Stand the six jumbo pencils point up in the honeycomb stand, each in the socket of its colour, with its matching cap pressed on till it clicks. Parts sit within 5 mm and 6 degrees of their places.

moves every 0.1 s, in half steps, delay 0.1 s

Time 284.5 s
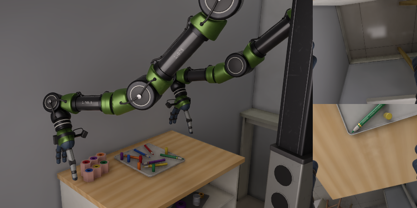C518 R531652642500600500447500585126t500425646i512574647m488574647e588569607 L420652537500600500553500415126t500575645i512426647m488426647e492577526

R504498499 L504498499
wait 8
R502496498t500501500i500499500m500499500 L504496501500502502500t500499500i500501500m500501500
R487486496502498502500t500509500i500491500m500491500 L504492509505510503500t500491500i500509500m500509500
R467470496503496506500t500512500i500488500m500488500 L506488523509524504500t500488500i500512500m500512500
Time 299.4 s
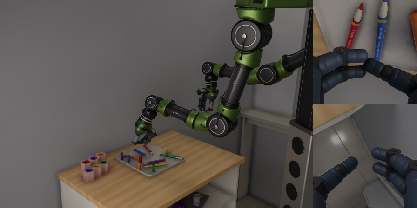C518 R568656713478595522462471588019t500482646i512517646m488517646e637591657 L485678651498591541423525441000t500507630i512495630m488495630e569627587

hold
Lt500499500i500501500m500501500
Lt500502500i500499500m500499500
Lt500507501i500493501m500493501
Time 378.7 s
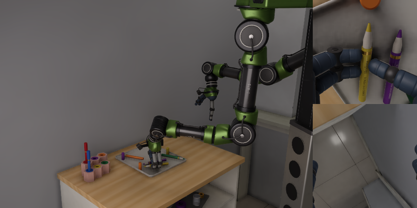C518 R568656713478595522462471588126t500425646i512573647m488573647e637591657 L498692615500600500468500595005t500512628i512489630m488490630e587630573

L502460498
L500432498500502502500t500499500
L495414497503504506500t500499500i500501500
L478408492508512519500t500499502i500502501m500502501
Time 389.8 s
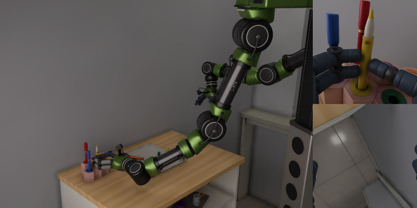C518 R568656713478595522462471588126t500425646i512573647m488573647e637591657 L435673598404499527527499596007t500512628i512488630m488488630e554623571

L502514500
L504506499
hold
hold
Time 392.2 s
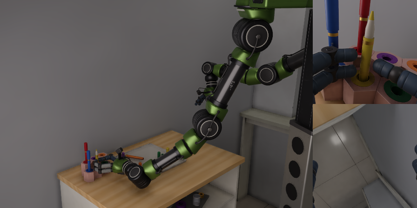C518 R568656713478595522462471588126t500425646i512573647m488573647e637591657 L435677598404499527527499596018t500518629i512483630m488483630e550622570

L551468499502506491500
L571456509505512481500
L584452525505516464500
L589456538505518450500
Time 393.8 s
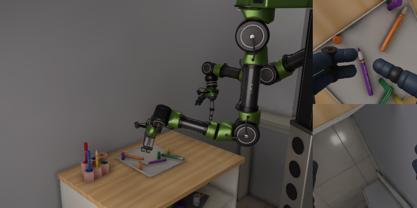C518 R568656713478595522462471588126t500425646i512573647m488573647e637590657 L489671620472595513489484598018t500518629i512483630m488483630e590630573

L554534528486460460500
L531530514494476477500
L513520506
hold
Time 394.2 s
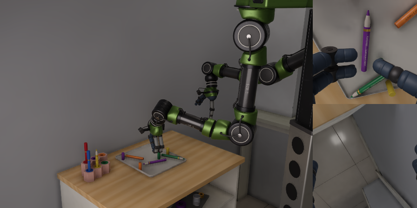C518 R568656713478595522462471588126t500425646i512573647m488573647e637591657 L500677625498600501463499593018t500518629i512483630m488483630e586630574

hold
hold
L500512500502500502500
L500528500505500503500
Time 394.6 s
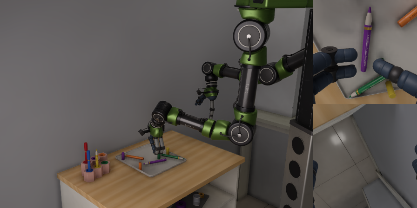C518 R568656713478595522462471588126t500425646i512573647m488573647e637591657 L500678625500600501461499592018t500518629i512483630m488483630e586630574

L500546500
L500552498
L502550498
L502542498
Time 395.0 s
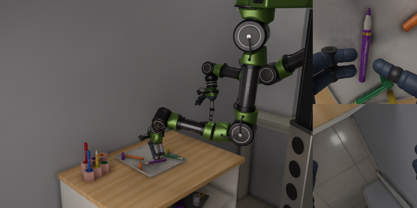C518 R568656713478595522462471588126t500425646i512573647m488573647e637591657 L500686625499600503461497592018t500518629i512483630m488483630e587630573

L502530500
L502522500
L502514500
L502508500
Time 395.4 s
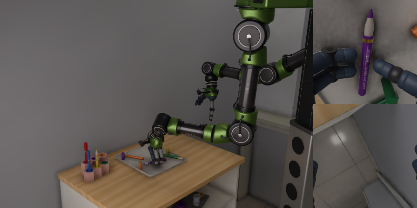C518 R568656713478595522462471588126t500425646i512573647m488573647e637591657 L500692625499600503461497592018t500518629i512483630m488483630e587630574

L502504500
hold
hold
L504502497t500496500i500504500m500504500
Li500505500
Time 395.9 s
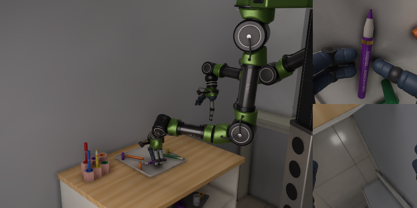C518 R568656713478595522462471588126t500425646i512573647m488573647e637590657 L499693626498600503461497592018t500518629i512483630m488483630e586630574

Lt500496500m500505500
Lt500496500i500505500m500505500
Lt500496501i500505500m500504500
Lt500501500i500500501m500499500
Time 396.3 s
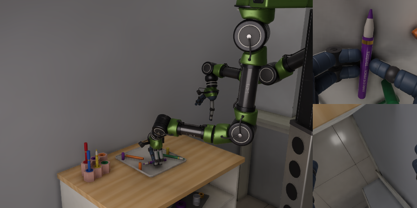C518 R568656713478595522462471588126t500425646i512573647m488573647e637590657 L499693626498600503461497592008t500513629i512488631m488488630e586630574

Lt500499499i500501499m500501499
Lt500498498i500502498m500502498
hold
L502498498t500497499
L502496498
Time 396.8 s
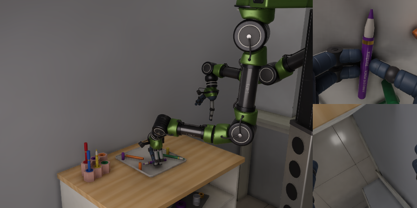C518 R568656713478595522462471588126t500425646i512573647m488573647e637590657 L499693625498600503461497592008t500513628i512488630m488488630e587630574

L502492498
L502488500
L502486500
L504482499
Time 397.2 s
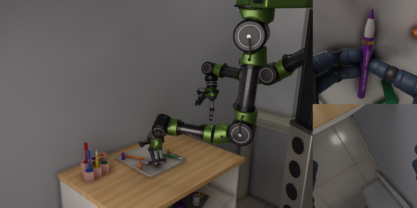C518 R568656713478595522462471588126t500425646i512573647m488573647e637591657 L499692625498600503461497592008t500513629i512488630m488488630e587630574

L502480498
L499474496498502502500
L495470493497504505500
L487452486490510512500
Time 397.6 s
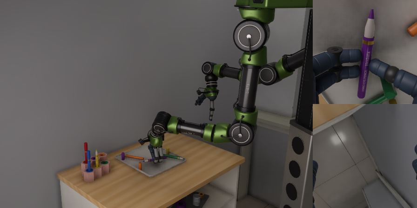C518 R568656713478595522462471588126t500425646i512573647m488573647e637591657 L499689625498600503462497592008t500513629i512488630m488488630e587630573

L475436476484516521500
L454436462470528536500
L433446450458538549500
L422456444450546556500
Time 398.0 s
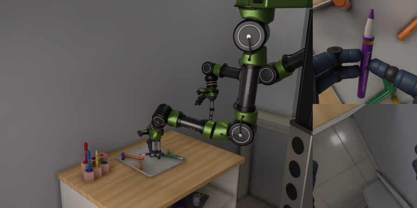C518 R568656713478595522462471588126t500425646i512573647m488573647e637591657 L495680621486599494470502595008t500513629i512488630m488488630e587630573

L421458446446550557500
L424456453443552556500
L429454459441554554500
L433450468438554550500
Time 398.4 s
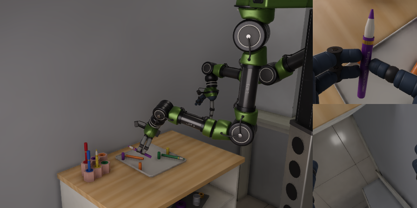C518 R568656713478595522462471588126t500425646i512573647m488573647e637591657 L480672612450583474494526596008t500513629i512488630m488488630e587630573

L438446475436554547500
L442442486433554545500
L448440494433554541500
L456442502432554539500
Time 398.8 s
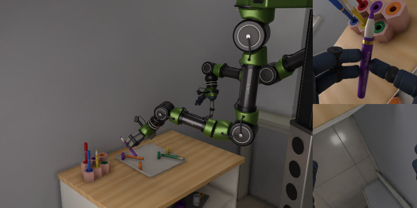C518 R568656713478595522462471588126t500425646i512573647m488573647e637591657 L467663607421553470511562578008t500513629i512488630m488488630e588630573

L461442509429554536500
L469446518427552534500
L474450523427552532500
L479456530424550529500
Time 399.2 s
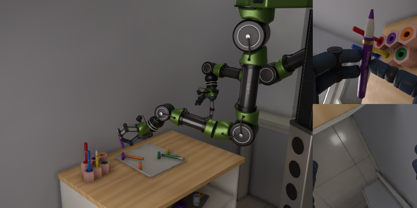C518 R568656713478595522462471588126t500425646i512573647m488573647e637591657 L459652608404522483514590540008t500513629i512489630m488488630e588630573

L484462534424550527500
L487468537421548523500
L491476536421546521500
L495484536418546520500
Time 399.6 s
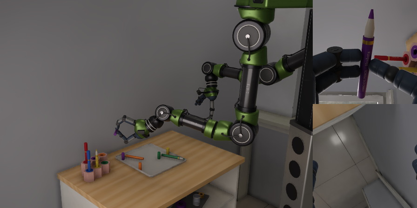C518 R568656713478595522462471588126t500425646i512573647m488573647e637591657 L455645615400504508503600492008t500513629i512489630m488488630e588630573

L497490535418544520500
L500498533416542518500
L502504530416540516500
L503512526415538512500
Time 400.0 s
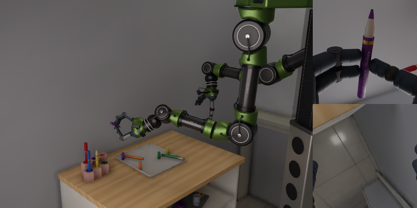C518 R568656713478595522462471588126t500425646i512573647m488573647e637591657 L454643622406503533484583447008t500513629i512489630m488488630e587630573

L502516522412536511500
L501520516412534511500
L500524508410534509500
L498526500410532509500
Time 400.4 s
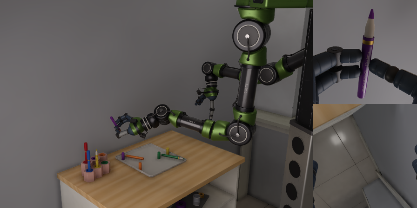C518 R568656713478595522462471588126t500425646i512573647m488573647e637591657 L454646627415519548464545418008t500513629i512489630m488488630e585629574

L499528492410528507500
L497528486410526507500
L496528480409524505500
L491524475407522503500
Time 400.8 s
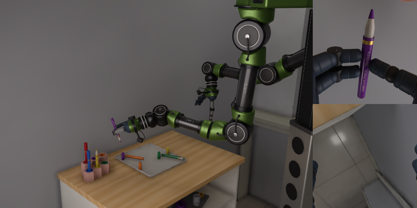C518 R568656713478595522462471588126t500425646i512573647m488573647e637591657 L454652626422542546447495415008t500513629i512489630m488488630e583629575

L490520467407520503500
L489516463407520503500
L488512458407518503500
L486506456407516501500
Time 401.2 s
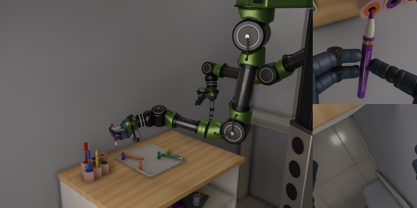C518 R568656713478595522462471588126t500425646i512573647m488573647e637591657 L452657621426562526437452439008t500513629i512489630m488488630e581629577

L483500454407514501500
L482494457407512501500
L482488457405512502500
L478482461405510502500
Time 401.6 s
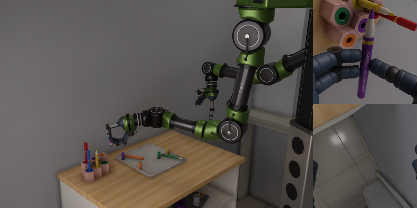C518 R568656713478595522462471588126t500425646i512573647m488573647e637591657 L449658612427568495434428480008t500513629i512489630m488488630e578629578

L479476463405510502500
L478472470406508499500
L477468476406508499500
L475466484406508499500
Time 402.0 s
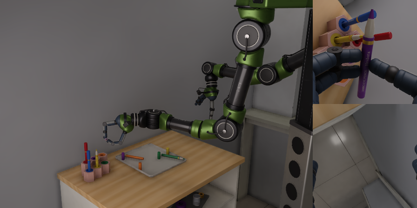C518 R568656713478595522462471588126t500425646i512573647m488573647e637591657 L444655605426555463434430527008t500513629i512489630m488488630e574628580

L472466491404508500500
L468472502406508498500
L465480511406508496500
L461498520411508492500
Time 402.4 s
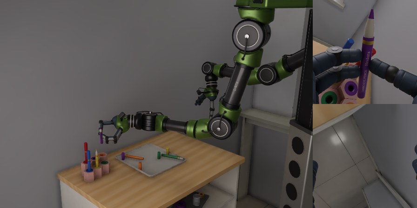C518 R568656713478595522462471588126t500425646i512573647m488573647e637591657 L439649603424528442436458564008t500513629i512489630m488488630e568627584

L459516522421508491500
L468530516448506492500
L483532507473504495500
L496522503491502498500
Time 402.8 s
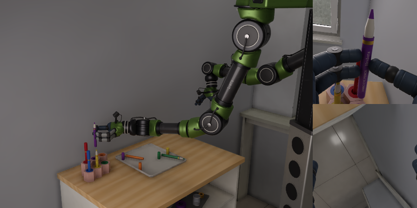C518 R568656713478595522462471588126t500425646i512573647m488573647e637591657 L432650607422501438438496578008t500513629i512489630m488488630e559624588

hold
hold
Lt500497498m500502500
hold
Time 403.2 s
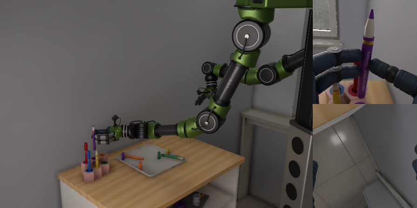C518 R568656713478595522462471588126t500425646i512573647m488573647e637591657 L431653607421500438438500579008t500513629i512489630m488488630e558623589

L502500498
L502510498
L502522498500500502500
L502540498
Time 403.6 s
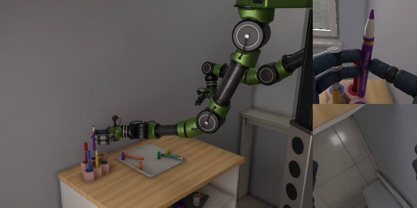C518 R568656713478595522462471588126t500425646i512573647m488573647e637591657 L431654607421500438438500579007t500512628i512488630m488488631e557623589

L502548498501500504500
L504544499
L504530499
L504522499502500500500
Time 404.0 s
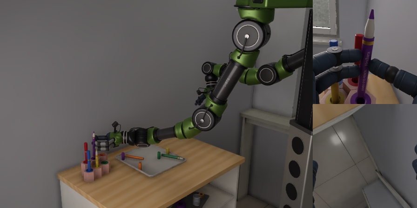C518 R568656713478595522462471588126t500425646i512573647m488573647e637591657 L431661607421499438438499579007t500512628i512488630m488488631e553621591

L504518499
L504522497
L502526498
L502526498
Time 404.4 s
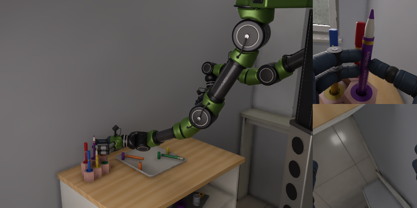C518 R568656713478595522462471588126t500425646i512573647m488573647e637591657 L431666607421499438438498579007t500512628i512488630m488488631e550619593

L502526500
L504520499
L504514499
hold
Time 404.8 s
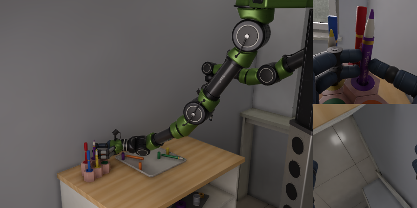C518 R568656713478595522462471588126t500425646i512573647m488573647e637591657 L431671607421499438438498579007t500512628i512489630m488488631e544616596

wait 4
L504496497
hold
hold
Lt500499500i500501500
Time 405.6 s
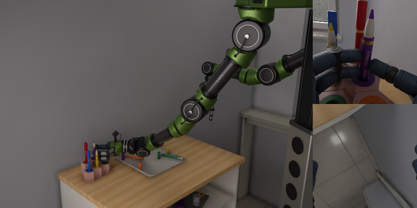C518 R568656713478595522462471588126t500425646i512573647m488573647e637591657 L431672607421499438438498579007t500512628i512489630m488488631e542614597

Lt500500501i500501500m500501500
Lt500502500i500498500m500498500
Lt500503500i500497500m500497500
Lt500504499i500496500m500495500
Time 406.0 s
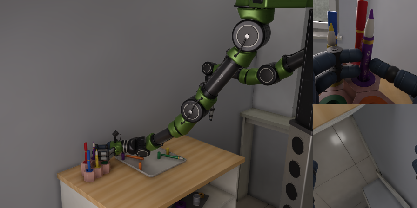C518 R568656713478595522462471588126t500425646i512573647m488573647e637591657 L431672607421499438438498579009t500514629i512488630m488487631e542614597

Lt500503500i500496500
Li500497500m500497500
Lt500502501
hold
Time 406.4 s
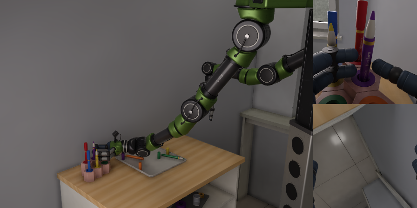C518 R568656713478595522462471588126t500425646i512573647m488573647e637591657 L431672607421499438438498579017t500517628i512484630m488483631e542614597

Li500499500
hold
hold
L511488504
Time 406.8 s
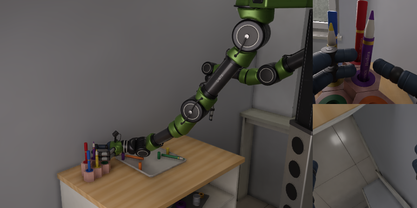C518 R568656713478595522462471588126t500425646i512573647m488573647e637591657 L431672607421499438438498579019t500518629i512483630m488483631e542614597

L522480510
L541468525509498504500
L560456535522494508500
L578452546545490512500
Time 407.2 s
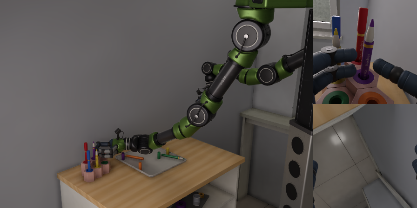C518 R568656713478595522462471588126t500425646i512573647m488573647e637591657 L435669610422500438438496578019t500518629i512482631m488483631e549618595

L591454548566484516500
L598464546580480515500
L600472544586478512500
L602484542587476506500
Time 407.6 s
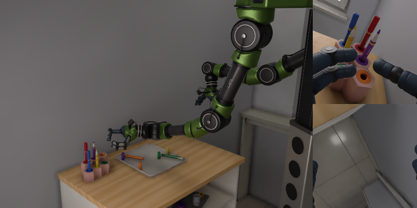C518 R568656713478595522462471588126t500425646i512573647m488573647e637591657 L450662618427520434433462563019t500518629i512482631m488483631e563624593

L602492542586476502500
L604500543586474494500
L606504545585474488500
L609508549584472480500
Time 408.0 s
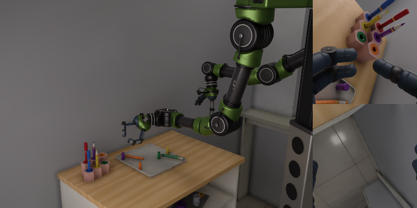C518 R568656713478595522462471588126t500425646i512573647m488573647e637591657 L468662626436553444426438525019t500518629i512482631m488483631e572627590

L611514550583470474500
L614516556579468467500
L617520557574466460500
L621524560566464453500
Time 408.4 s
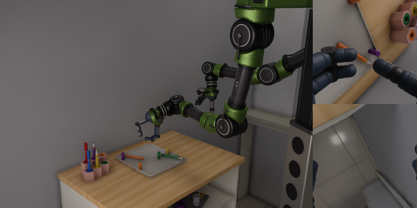C518 R568656713478595522462471588126t500425646i512573647m488573647e637591657 L488666636455584469416448482019t500518629i512482631m488483631e578628586

L621530558557464446500
L612536554544468445500
L596538545533472449500
L564536528520482464500
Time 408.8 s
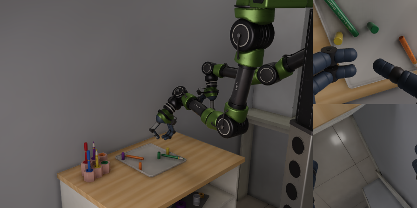C518 R568656713478595522462471588126t500425646i512573647m488573647e637591657 L509672647487599494413486453019t500518629i512482631m488483631e579628586

L533530514510490480500
L511518504
hold
hold
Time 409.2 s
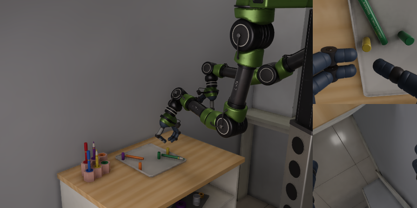C518 R568656713478595522462471588126t500425646i512573647m488573647e637591657 L515677650500600500415500447019t500518629i512482631m488483631e578628587

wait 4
L500500500
hold
hold
hold
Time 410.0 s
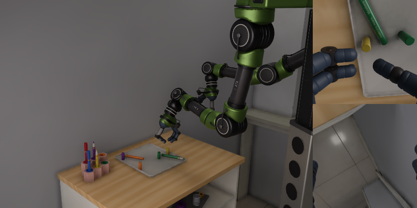C518 R568656713478595522462471588126t500425646i512573647m488573647e637591657 L515677650500600500415500447019t500518629i512482631m488483631e578628588

L502510498
L502522498500498500500
L504536497
L504540497
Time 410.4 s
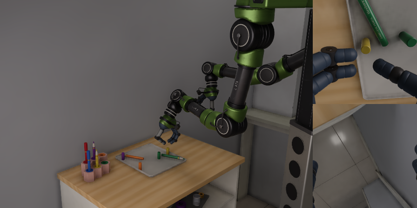C518 R568656713478595522462471588126t500425646i512573647m488573647e637591657 L515680650500600500415500447019t500518629i512482631m488483631e578628588

L502536500
L502528500
L502520500
L502514498
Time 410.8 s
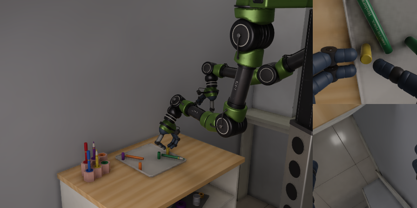C518 R568656713478595522462471588126t500425646i512573647m488573647e637591657 L515686650500600500416500446019t500518629i512482631m488483631e578628588

hold
hold
hold
L504498499t500496500i500504500m500504500
Li500505500m500505500
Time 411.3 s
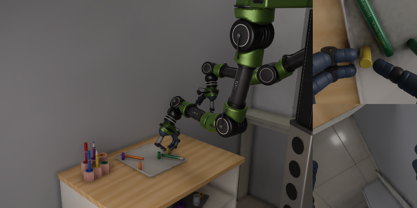C518 R568656713478595522462471588126t500425646i512573647m488573647e637591657 L515688650500600500416500446019t500518629i512482631m488483631e578628588

Lt500495500i500505500m500505500
Lt500495500i500505500m500505500
Lt500495500i500505500m500505500
Lt500501500i500500499m500505500
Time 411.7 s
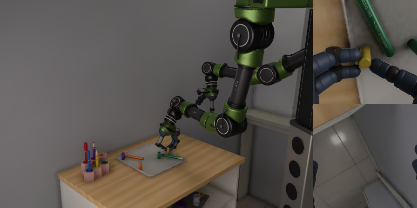C518 R568656713478595522462471588126t500425646i512573647m488573647e637591657 L515688650500600500416500446008t500513629i512487631m488488631e578628587

Li500500499m500505500
Lt500499500i500501499m500503500
Lt500496498i500503499m500501499
Lt500495498
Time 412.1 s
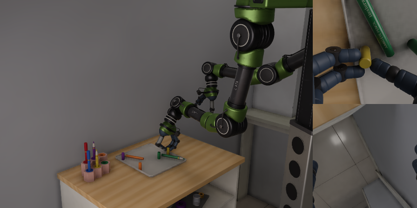C518 R568656713478595522462471588126t500425646i512573647m488573647e637591657 L515688650500600500416500446007t500514630i512487631m488493631e578628587

hold
Lt500498499i500504499
hold
hold
